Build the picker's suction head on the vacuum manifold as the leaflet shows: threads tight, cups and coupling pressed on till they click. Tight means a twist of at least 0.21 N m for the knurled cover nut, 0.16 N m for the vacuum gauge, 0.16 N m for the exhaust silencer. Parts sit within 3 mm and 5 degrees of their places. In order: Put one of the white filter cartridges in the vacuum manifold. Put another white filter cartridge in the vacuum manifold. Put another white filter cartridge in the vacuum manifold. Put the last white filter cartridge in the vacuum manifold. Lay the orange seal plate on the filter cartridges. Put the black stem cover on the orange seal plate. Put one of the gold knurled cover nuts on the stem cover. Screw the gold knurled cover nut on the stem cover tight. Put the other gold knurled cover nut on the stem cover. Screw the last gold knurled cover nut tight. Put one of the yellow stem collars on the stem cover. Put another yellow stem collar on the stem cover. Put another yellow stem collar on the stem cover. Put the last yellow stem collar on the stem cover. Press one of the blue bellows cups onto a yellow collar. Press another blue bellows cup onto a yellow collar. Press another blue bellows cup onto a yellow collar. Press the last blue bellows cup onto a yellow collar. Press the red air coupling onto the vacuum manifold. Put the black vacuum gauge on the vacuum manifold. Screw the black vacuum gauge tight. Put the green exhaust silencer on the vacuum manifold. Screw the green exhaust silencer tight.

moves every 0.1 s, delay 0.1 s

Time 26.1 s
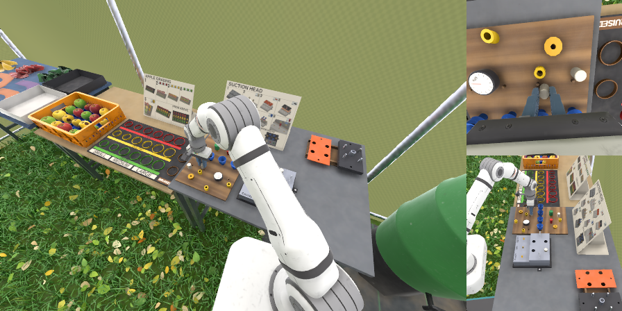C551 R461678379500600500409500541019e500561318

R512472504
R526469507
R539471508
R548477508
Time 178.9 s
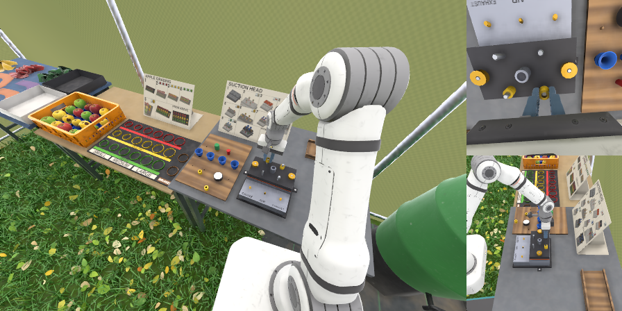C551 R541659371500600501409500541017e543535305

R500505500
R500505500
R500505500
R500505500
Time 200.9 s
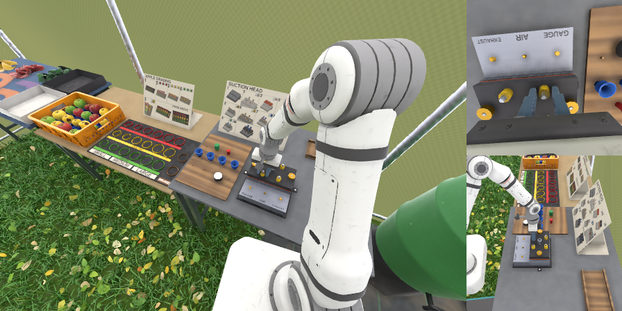C551 R533662355500600501409500541028e540530298

R492477506500500500527
R481479514
R470486522
R462496528
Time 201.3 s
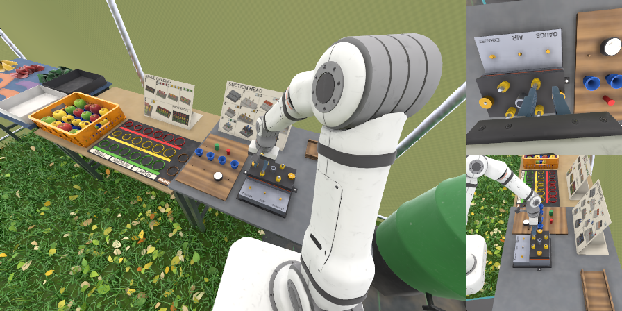C551 R528654359500600501409500541033e538528295

R459504530
R460512529
R462518527
R469522522
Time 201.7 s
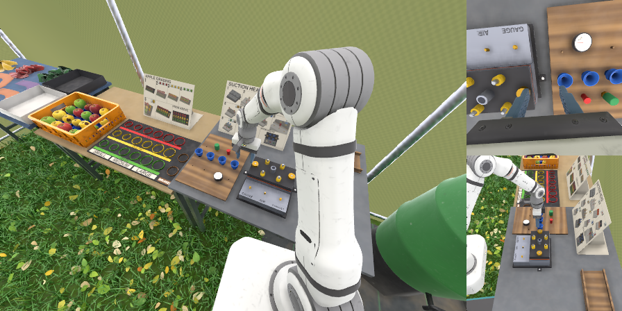C551 R512656371500600500409500541055e531534303

R476524518
R485523511
R491521507
R496515503
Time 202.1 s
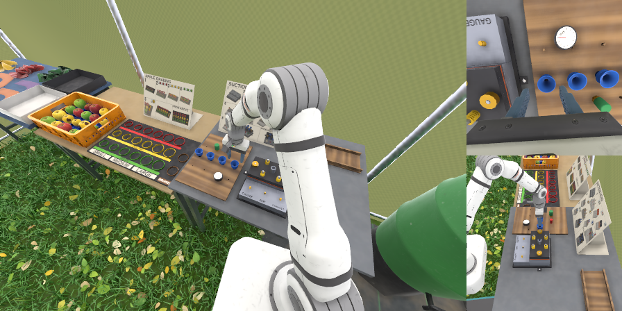C551 R503666378500600500409500541055e524543312

R498509501
R500504500
R500501499
hold
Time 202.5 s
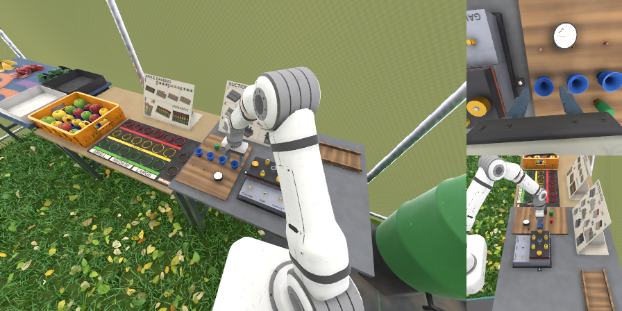C551 R502669378500600501409500541055e523546315

hold
R500504500
R500509500
R500515500
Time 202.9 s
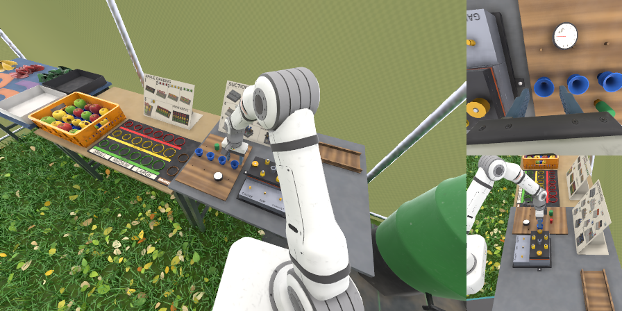C551 R502670378500600501409500541055e523546315

R500517499
R500515499
R500510500
hold
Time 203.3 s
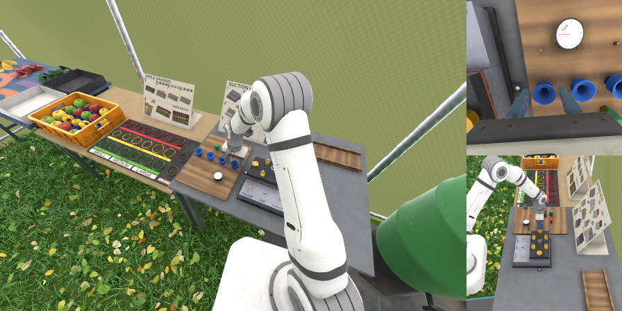C551 R502677378500600501409500541055e522549318

hold
hold
R500500500500500500460
R500500500500500500460
R500500500500500500460
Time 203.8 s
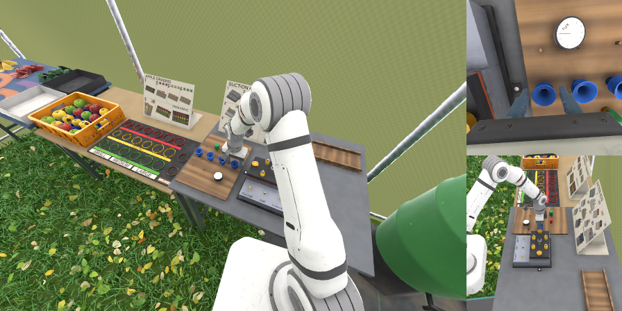C551 R502677378500600501409500541053e522550319

R500499499500500500460
R500500500500500500490
R500500500500500500490
R500500500500500500490
hold
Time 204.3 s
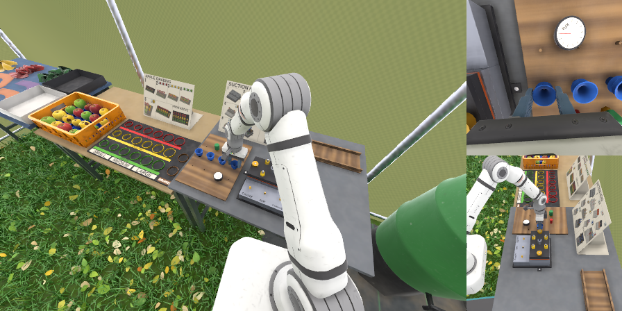C551 R502677378500600501409500541040e522550319

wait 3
R500494500
R501487500
R504476501
R509468503
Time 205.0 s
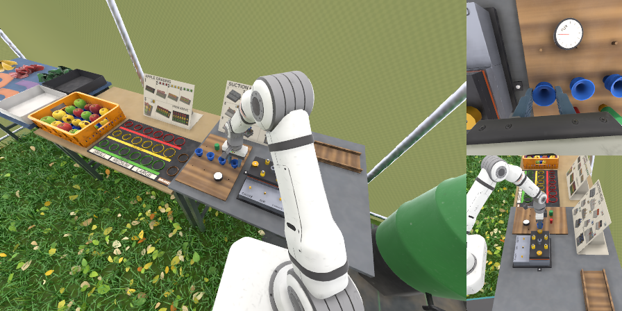C551 R502674378500600501409500541040e522549318

R520461505
R532459505
R543463504
R548469501
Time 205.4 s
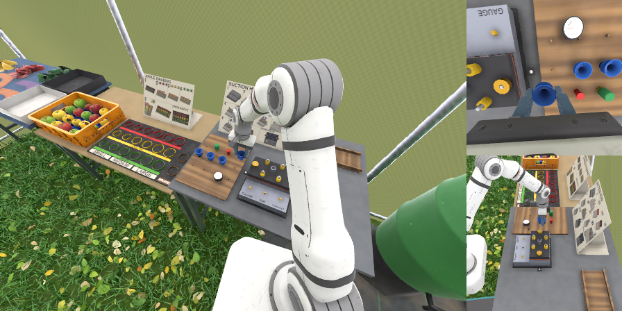C551 R512658380499600501409499541040e528541311

R552476496
R553480491
R554485485
R552489481
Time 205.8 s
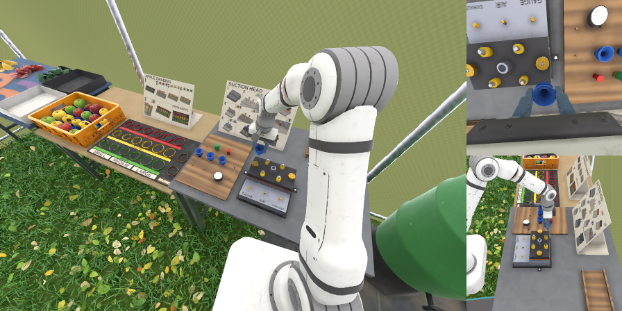C551 R533648378499600501409499541040e539534305

R547495478
R540499477
R531502479
R522505482
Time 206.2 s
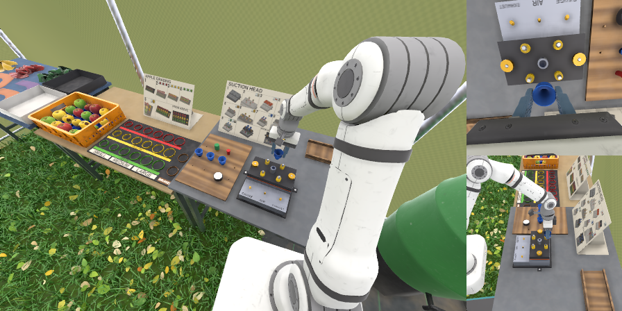C551 R552647368500600501409499541040e547529297

R513506488
R507506493
R502504498
hold
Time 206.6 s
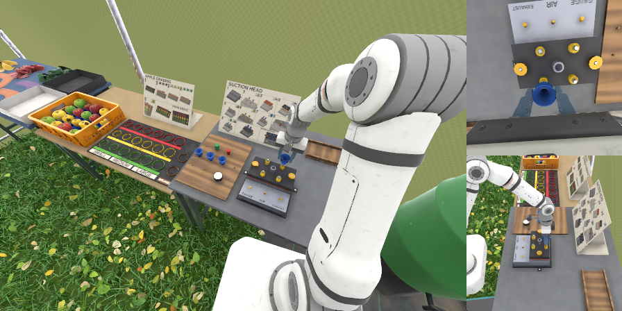C551 R557649364500600501409500541040e550528295

R500500500
hold
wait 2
R500501500
R501502500
